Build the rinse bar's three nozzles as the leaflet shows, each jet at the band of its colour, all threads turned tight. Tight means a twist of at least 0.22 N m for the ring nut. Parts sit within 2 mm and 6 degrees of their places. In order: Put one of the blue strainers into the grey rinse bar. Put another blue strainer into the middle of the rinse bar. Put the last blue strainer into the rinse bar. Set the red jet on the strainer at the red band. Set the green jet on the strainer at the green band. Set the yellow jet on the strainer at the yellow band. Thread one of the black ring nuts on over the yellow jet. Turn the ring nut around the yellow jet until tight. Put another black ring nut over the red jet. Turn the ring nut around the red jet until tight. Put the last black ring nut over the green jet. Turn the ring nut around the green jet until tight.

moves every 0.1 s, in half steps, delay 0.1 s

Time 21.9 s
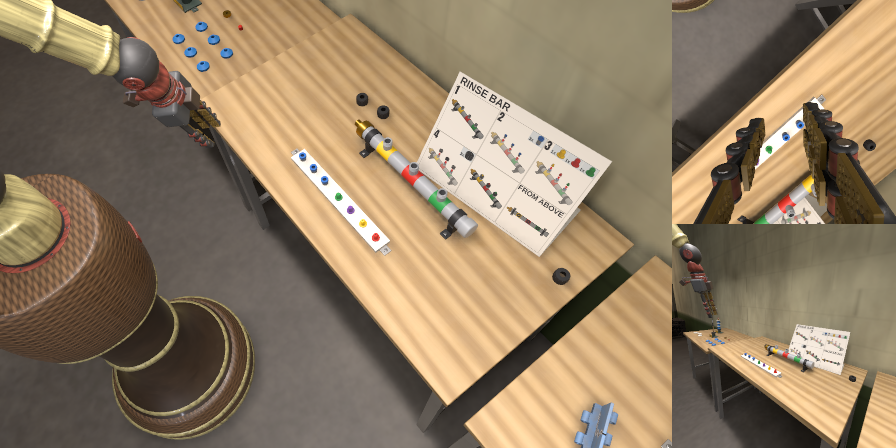C561 R411712431514596525498475597036e334572383

R493470553496466482500
R491470553496468482500
R488468556496468482500
R486466556498466482500
R484466557498466482500
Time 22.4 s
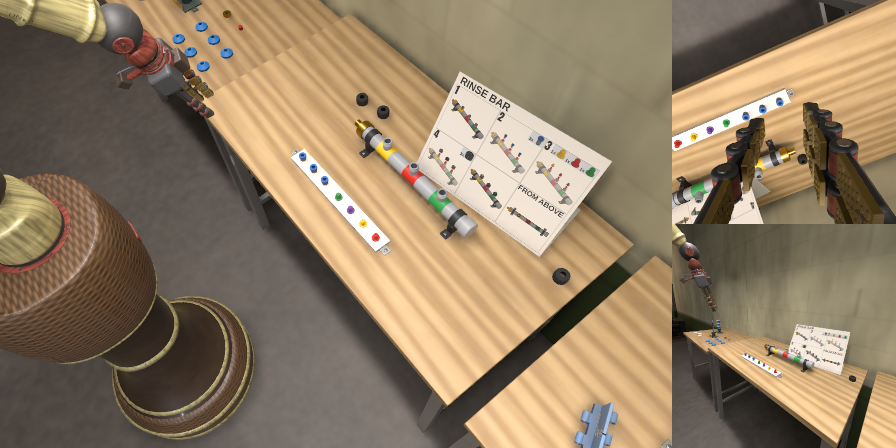C561 R409705446522594526465483592036e328570384

R482464557498468482500
R478464560500468482500
R476462560500466482500
R473462557500468482500
R473462555501470484500
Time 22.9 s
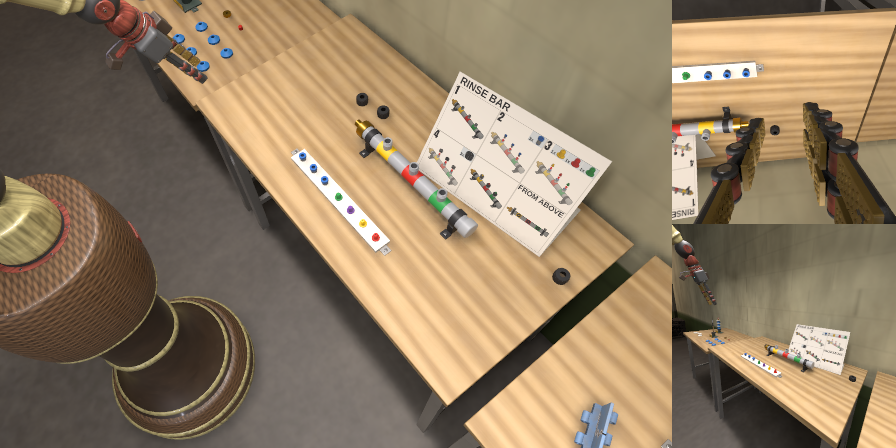C561 R403695464530590532435495576036e323569382

R475468546501474487500
R482476532502482489500
R489486517503490493500
hold
hold
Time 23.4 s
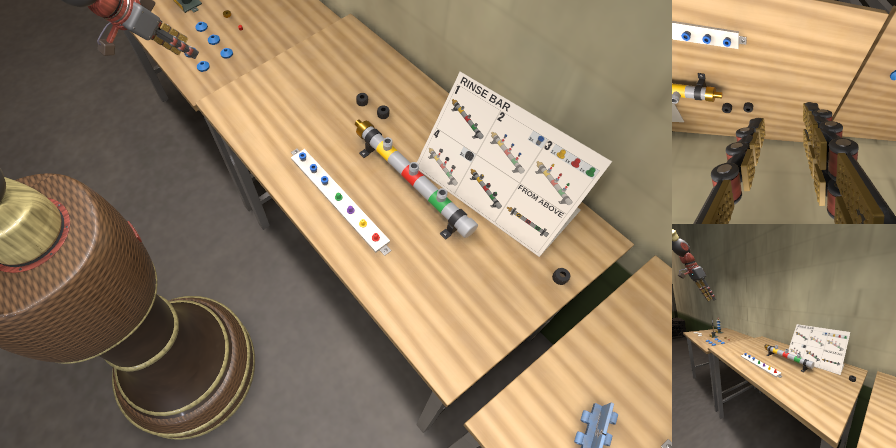C561 R399690472533587537425501566036e321569381

hold
hold
R499496496
R499494494
hold
R499494494
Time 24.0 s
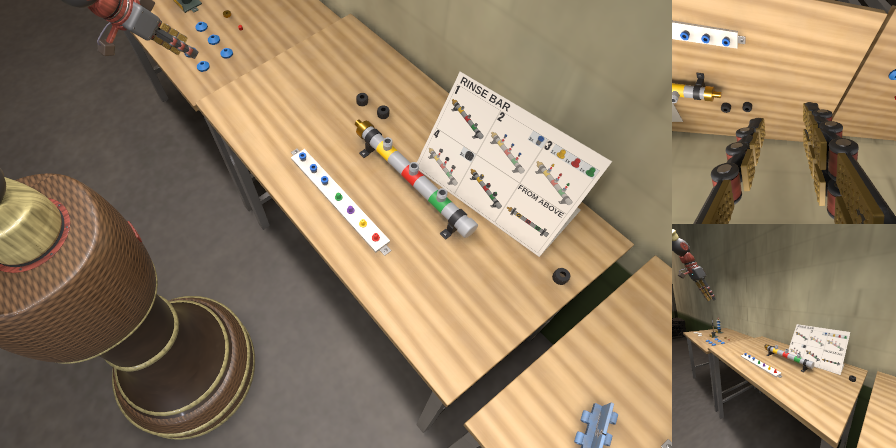C561 R399690472533587537425500566036e320569381

hold
hold
hold
B503496500
B510490500
B518482500
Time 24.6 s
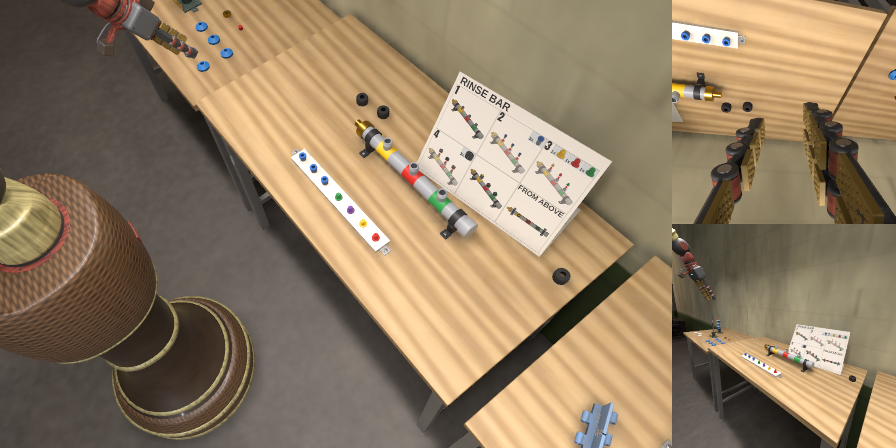C561 R399690472533587537425500566036e321569381

B526474500
B532467500
B536462500
B539459500
B541458500
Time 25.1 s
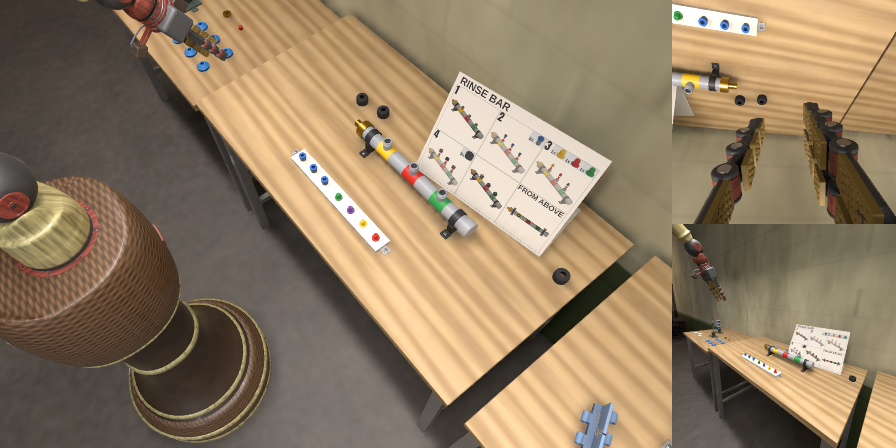C561 R420690468533587537425500566036e341569377

B540459500
B538461500
B535464500
R495496497 B530469500
B523476500
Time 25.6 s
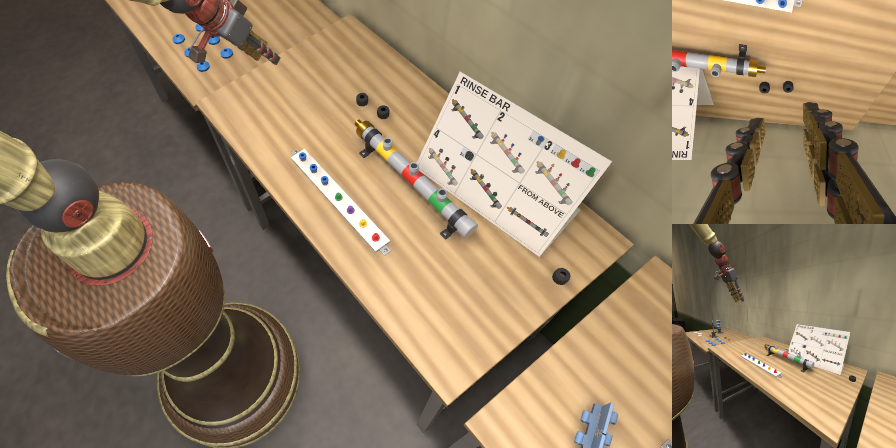C561 R448690463533587537425500566036e369569372

B516484500
B508492500
hold
hold
hold
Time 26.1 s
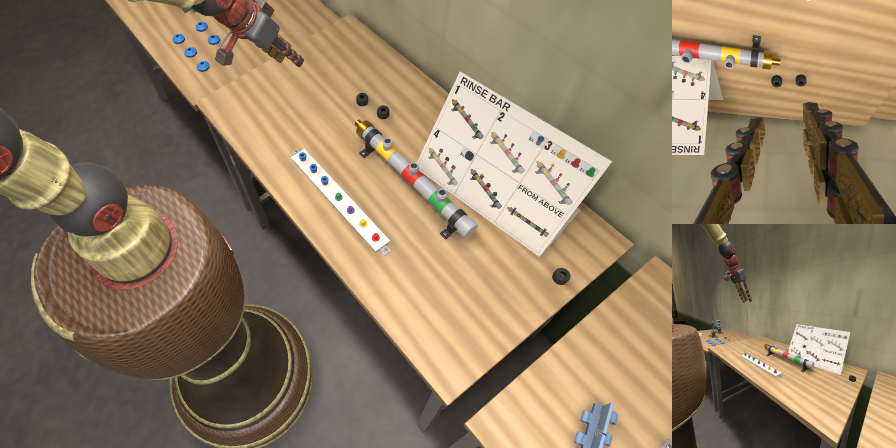C561 R459690460533587538424500566036e379569369

hold
hold
hold
hold
hold
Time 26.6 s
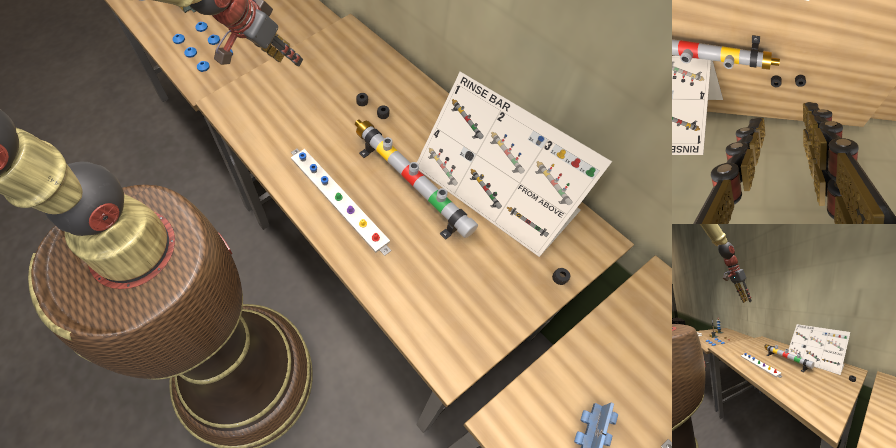C561 R459690461533587537425500566036e380569370

hold
hold
hold
R501502496
R499508496e503512503
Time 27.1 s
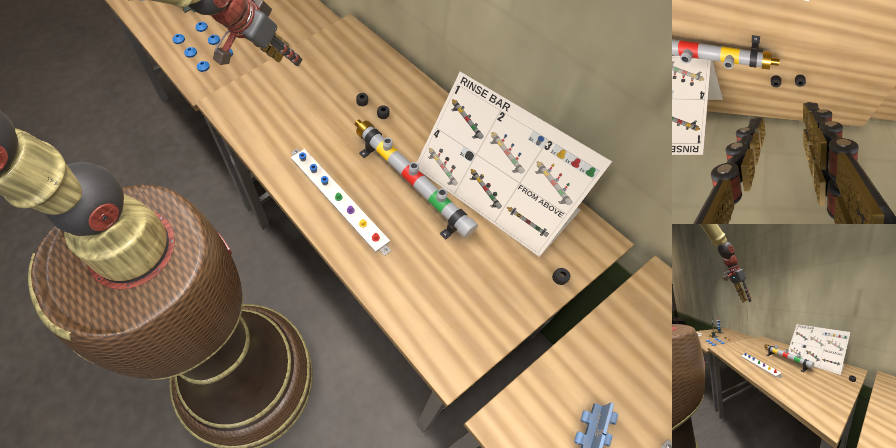C561 R458690461533587537425500566036e379569370

R499516496e503522503
R499524496e503530503
R499528496e503534503
R499536496e503540505
R499542496e506542507
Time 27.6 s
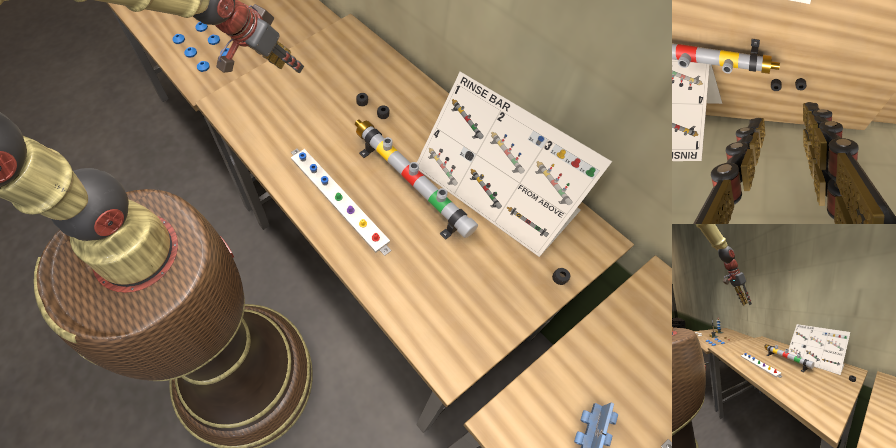C561 R458697461533587537425500566036e380577370

R499548496e508542510
R500544498e506542507
R499540496e503544505
R499538496e503544503
R499540496e505542505
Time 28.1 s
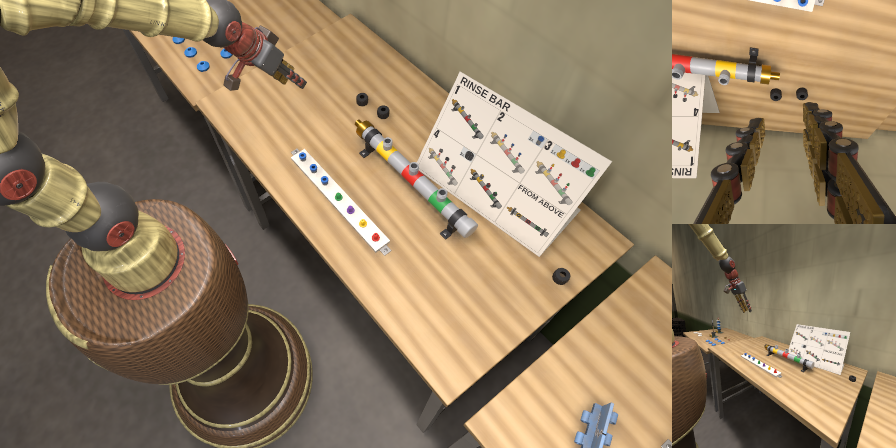C561 R458709461533587537425500566036e380588371

R499538496e503542505
R499538496e503542503
R499536496e503542503
R499538496e503542505
R500538498e503542505
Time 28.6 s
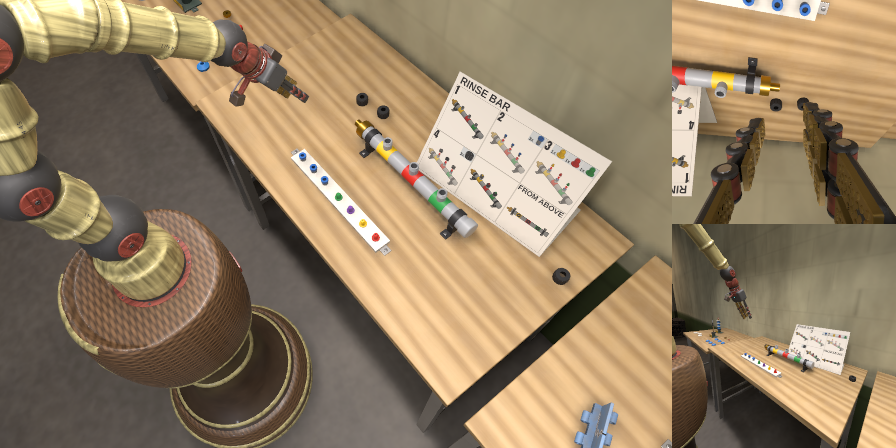C561 R458720461533587537425500566036e380599371

R499538496e503542503
R499536496e503542503
R499534496e503540503
R500536498e503540505
R500536498e503540505
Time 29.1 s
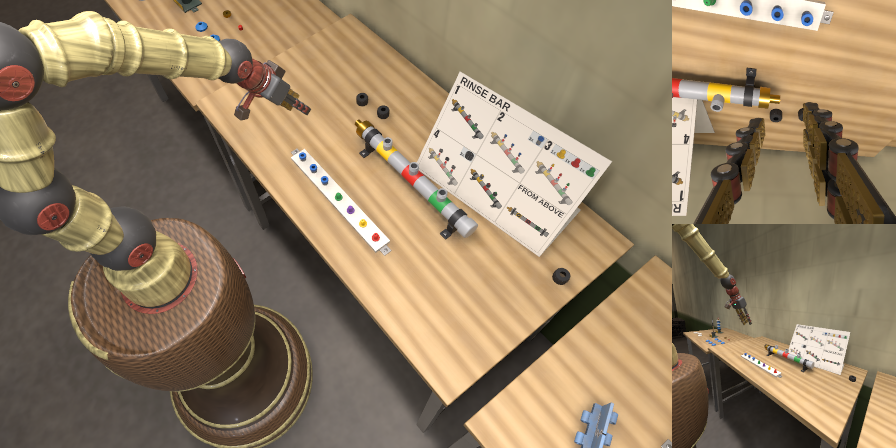C561 R458731461533587537425500566036e380610371

R499538496e503540503
R499536496e503540503
R499536496e503540503
R500536498e503540503
R500536498e503540503
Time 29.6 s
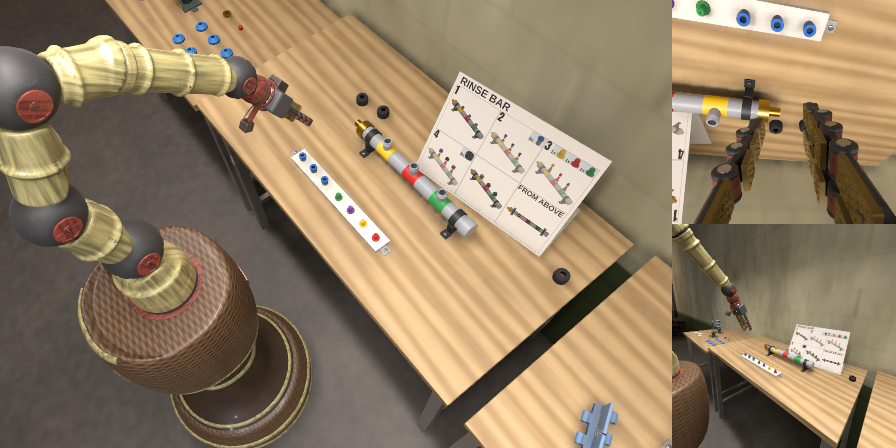C561 R458742461533587537425500566036e380620371

R499536496e503540503
R499536496e503540503
R499536496e503540503
R500536498e503540505
R500536498e503540503
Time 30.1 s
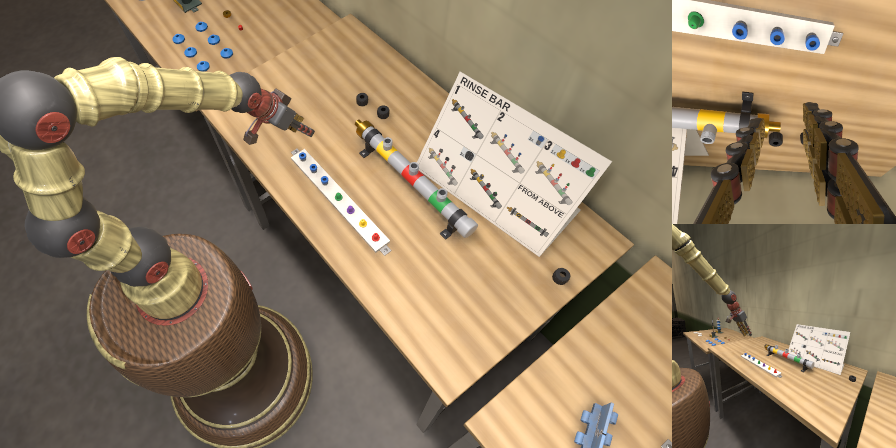C561 R458751461533587537425500566036e380629371

R499536496e503540503
R499534496e503540503
R499534496e503538503
R500534498e503538503
R500536498e503538505
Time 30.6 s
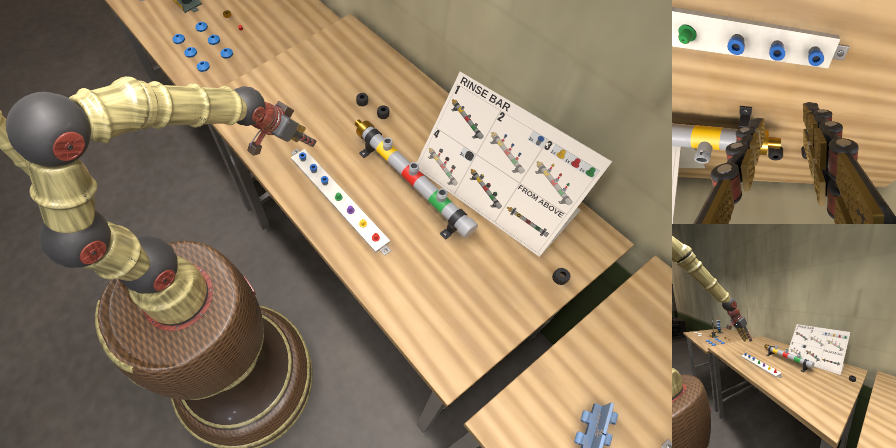C561 R458761461533587537425500566036e380639371

R500534498e503538503
R499532496e503538503
R499532496e503538503
R500534498e503538503
R500534498e503540503
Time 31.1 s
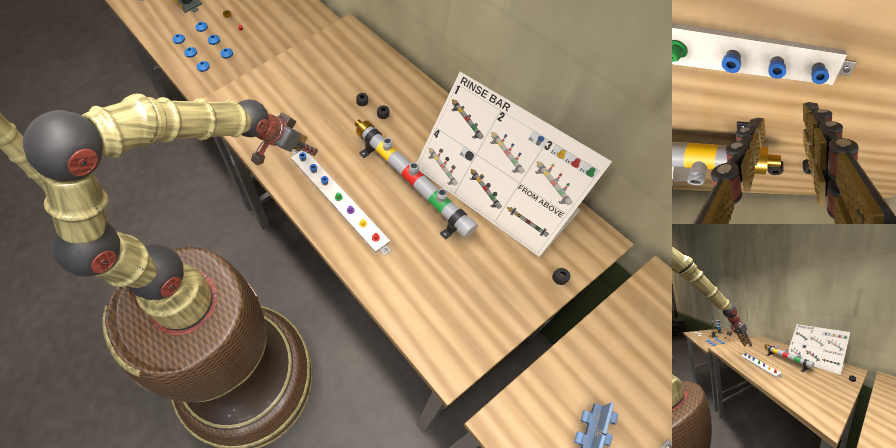C561 R458771461533587537425500566036e380649371

R500530498e500538502
R499522496e498536498
R499514496e500528498
R502508498e502516502
R502502498
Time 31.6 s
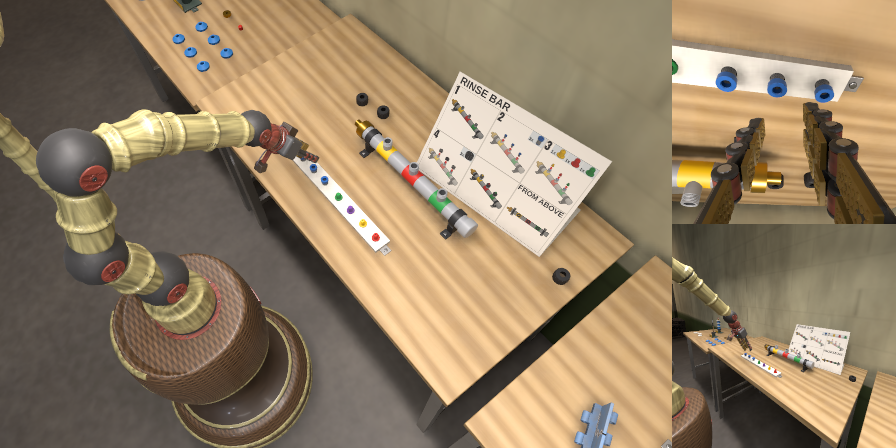C561 R458779461533587537425500566036e379659370

hold
hold
hold
R501514496
R503532493500502500500
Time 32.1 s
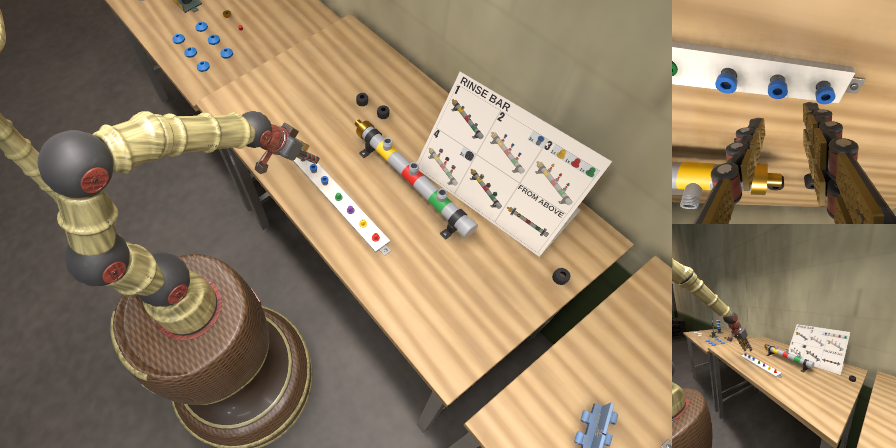C561 R458780461533587537424500566036e380659371

R502546491
R502548491500502500500
R503540493
R501526496
R499510496
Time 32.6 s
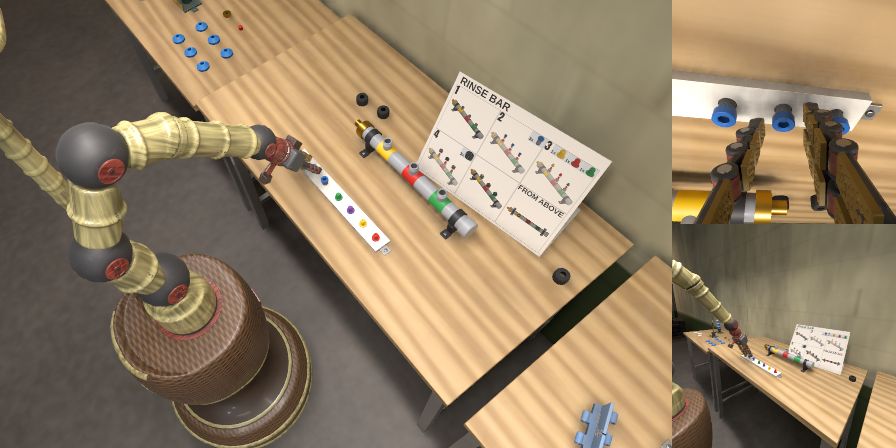C561 R459792460533587537425500567036e385661376

hold
hold
R500498498500500500478
hold
hold
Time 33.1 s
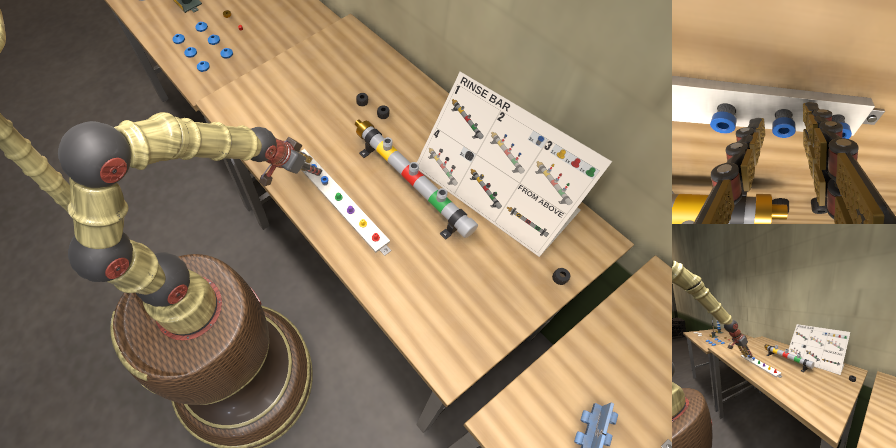C561 R459792459533587537425500567036e385661376

hold
hold
hold
hold
hold
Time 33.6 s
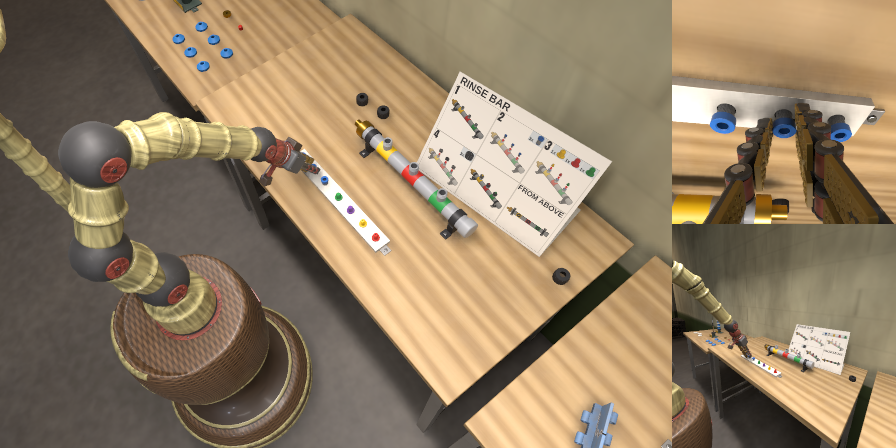C561 R459792459533587537425500567021e385661376

hold
hold
hold
hold
R502472498
R506444499
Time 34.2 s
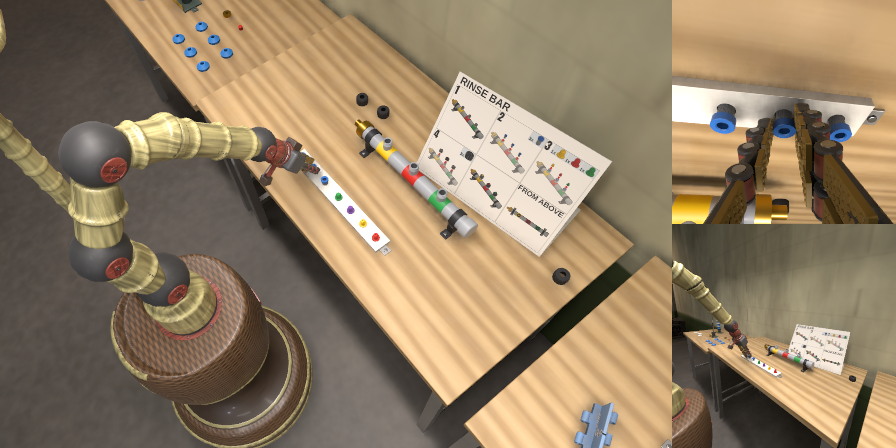C561 R459792459533587537425500567020e385661376

R525424501500504500500
R548418504500508500500
R573426509500510500500
R590436511500512500500
R599446511500512500500
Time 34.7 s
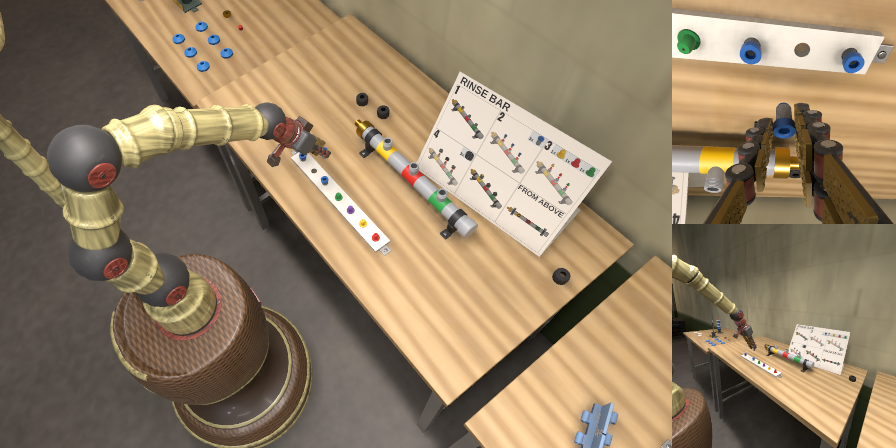C561 R473772461535587534430500571020e385659374

R601450511502512498500
R603458510502512498500
R605468510502512498500
R603480510502510498500
R592490511500510498500
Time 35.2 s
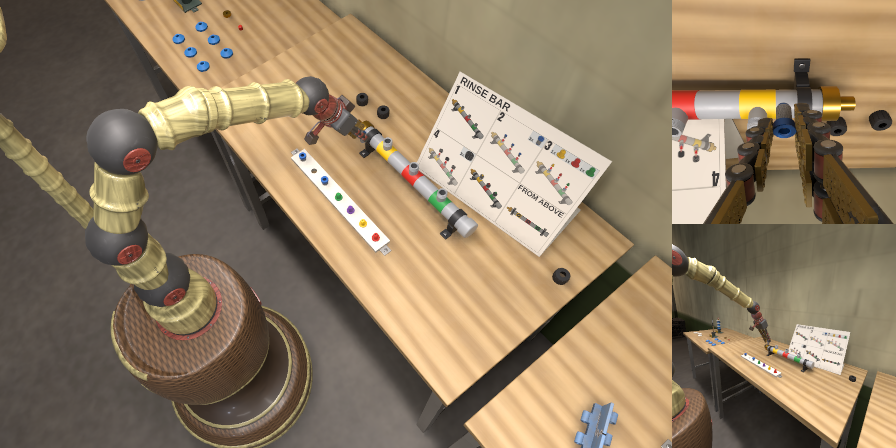C561 R498764465538587531437499578020e396660382

R569494508
R546496504502504498500
R522496499
hold
hold
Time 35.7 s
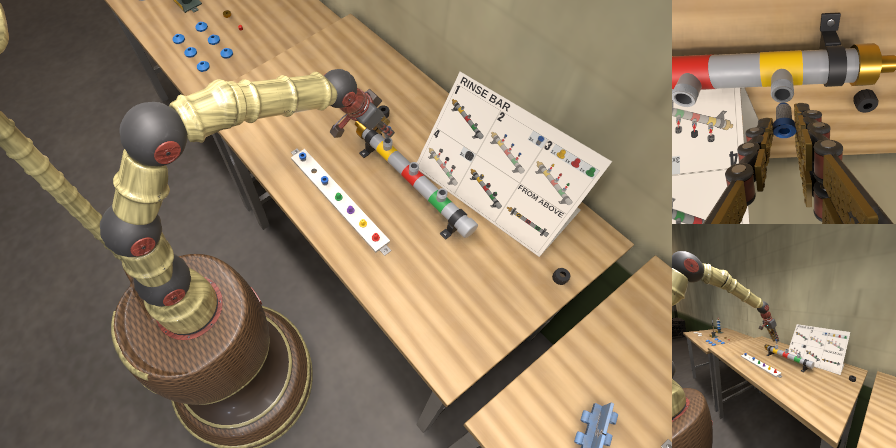C561 R512763467540587530440500580020e406664388

hold
hold
hold
R500510498
R502522500
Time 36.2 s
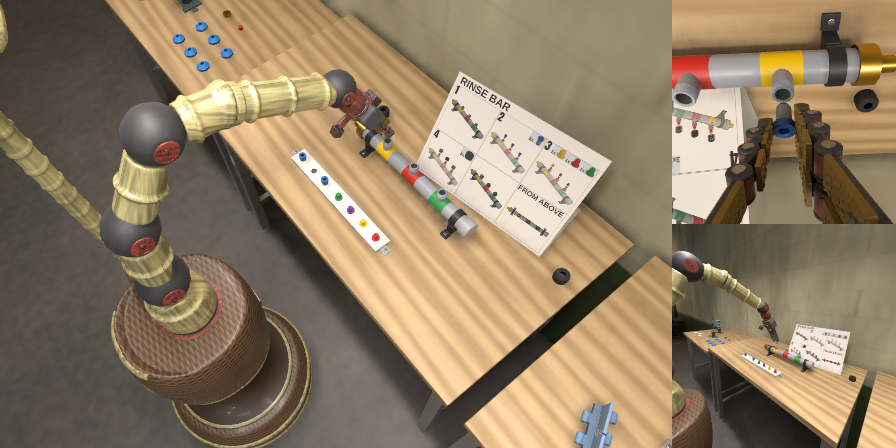C561 R512763467540587530440500580020e406664388

R502526500
R502518498
R499516496
R499520496
R499522496
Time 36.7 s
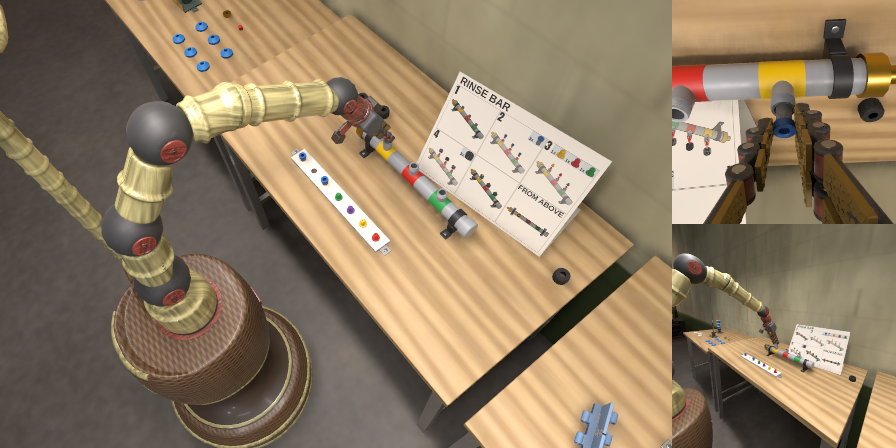C561 R512771467540587530440500580020e408665390

R500520498
hold
hold
R500500498500502500511
hold
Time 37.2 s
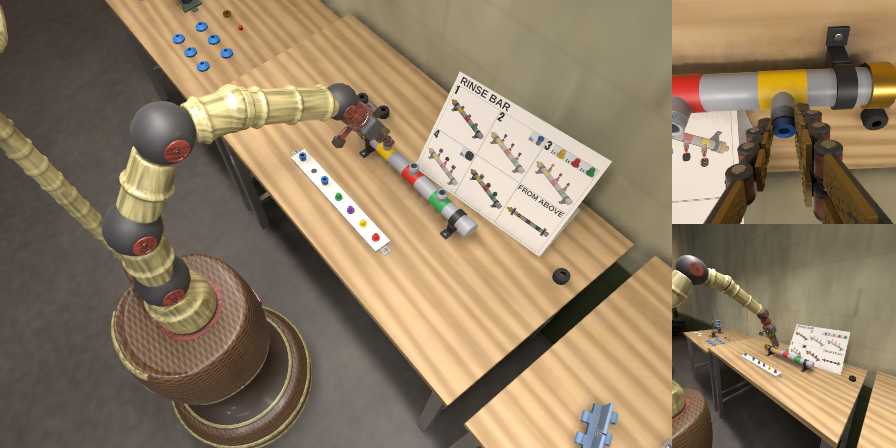C561 R512774467540587530441500580020e409666390

R500498498500500500500
hold
hold
hold
R497492497500500500505
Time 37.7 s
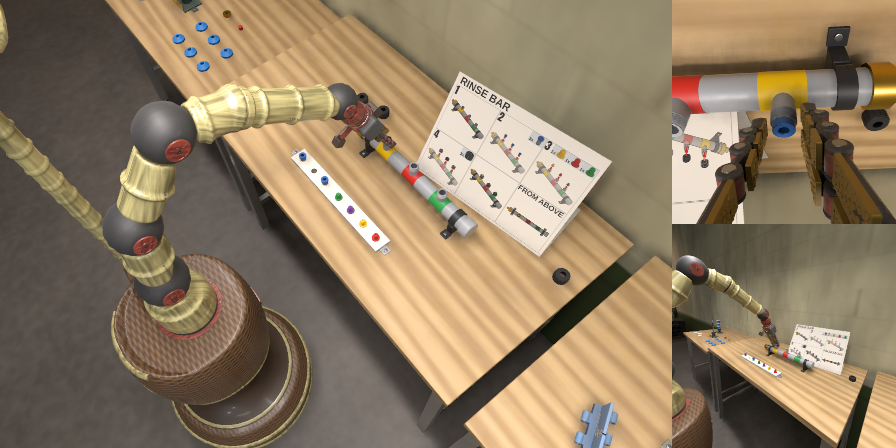C561 R513774467540587529441500581031e409666390

R492476493
R482460492500498500500
R454458494500496500500
R424472498500492500500
R407490504500488500500
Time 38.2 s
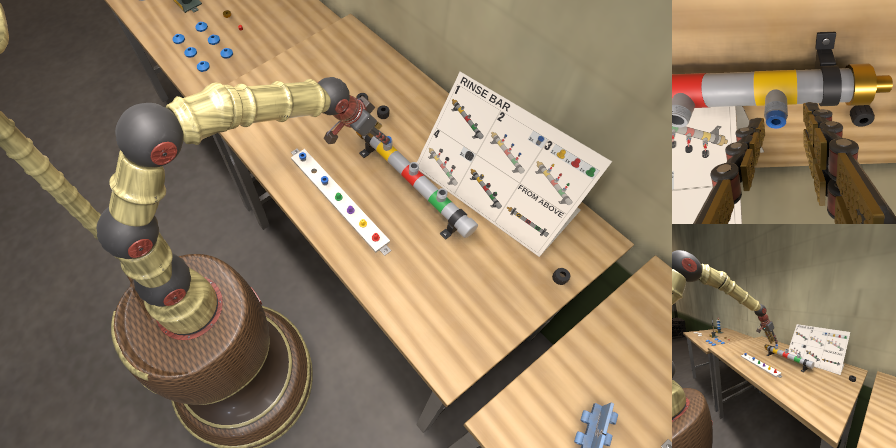C561 R503767466539587530438500579036e401662386

R403506505500488500500
R403520505500488500500
R403528505500486502500
R405536504500486502500
R409540505500486502500
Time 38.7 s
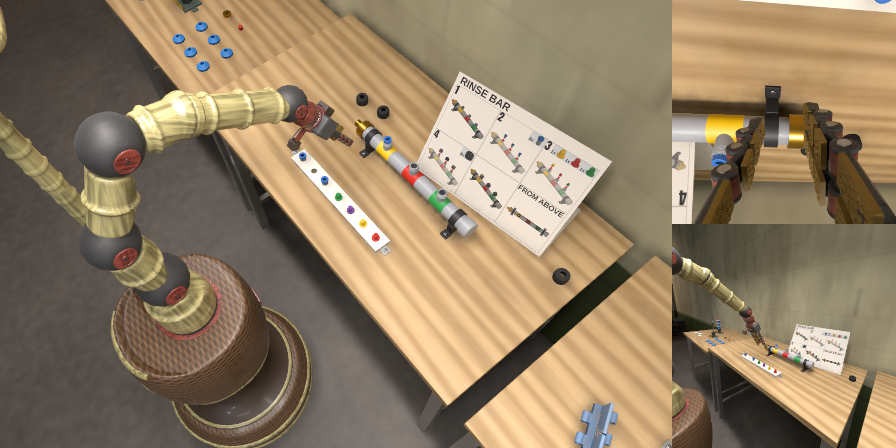C561 R478773468536587535430501571036e389660379

R411546505500484502500
R413546505500484502500
R419544503500486502500
R429536503500488502500
R445528502500490502500
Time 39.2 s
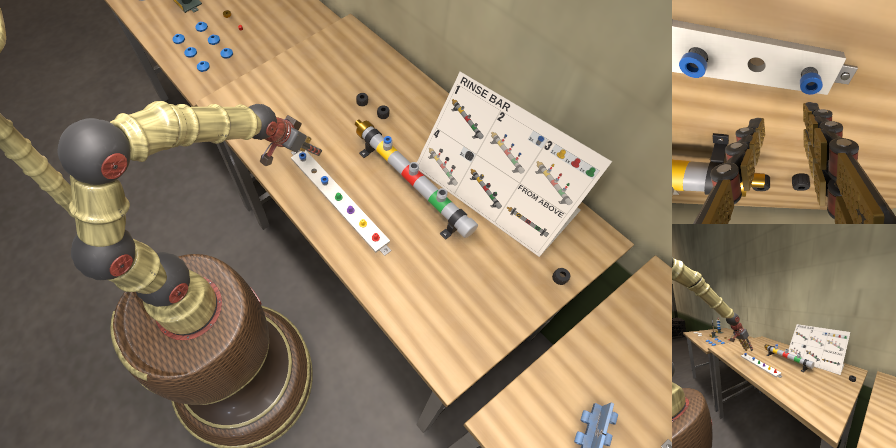C561 R456785470531587539421501562036e384660377

R463518500500492502500
R481506498
R493500497
hold
hold
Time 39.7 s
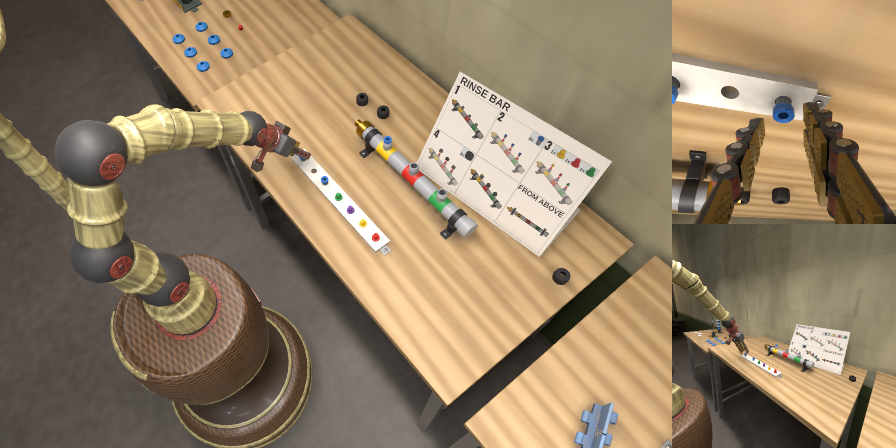C561 R451788470529587540419500559036e384661377

R500508500
R502518500
R502520498
R500514498
hold
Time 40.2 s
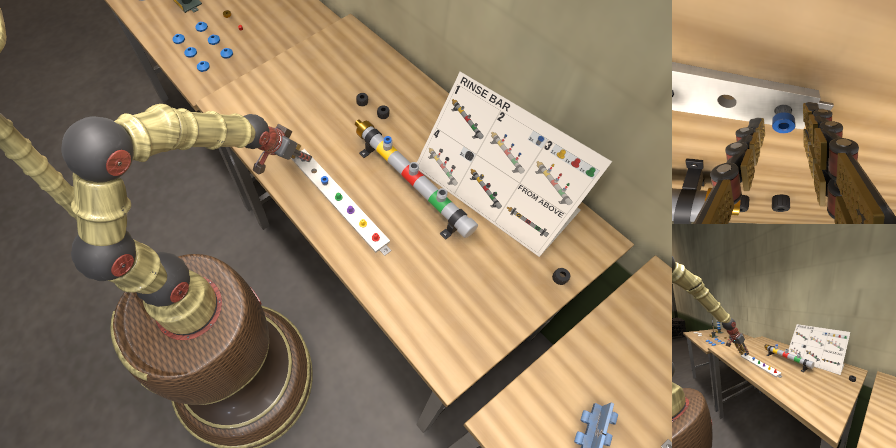C561 R451792471529587540419500559036e385662379

R500498498
hold
R500496498502500500478
hold
R499498496
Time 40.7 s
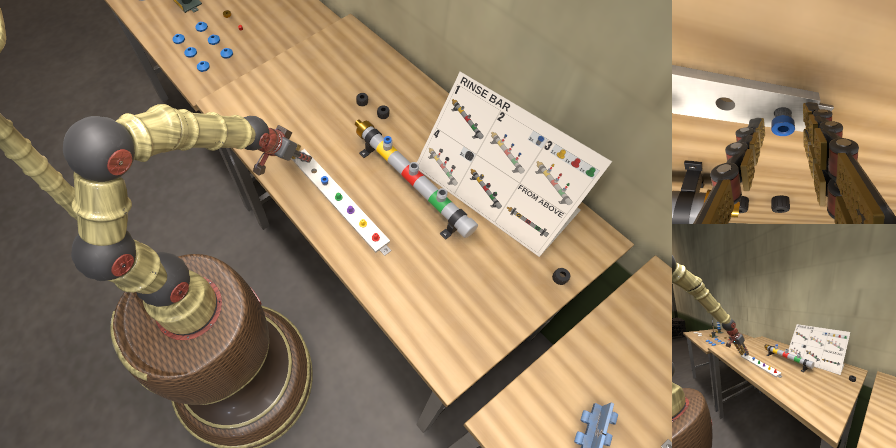C561 R451792471529587541419500559036e385662380

hold
hold
hold
hold
hold
